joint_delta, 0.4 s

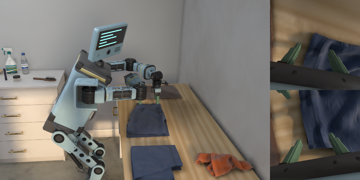R joints 115 -9 -93 94 63 -95 103, 433 129 873, 41 -3 -91, 0 -100 3, 70. L joints 119 28 -93 87 -92 85 -121, 570 133 870, 4 -1 -100, 1 -100 1, 73. Torso joints 373. Base. Camera 187 -1794 1772, 10 92 -38, 99 -10 1

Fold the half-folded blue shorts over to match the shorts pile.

R488482471463497501482504 L469516504510490456495505 B500500500
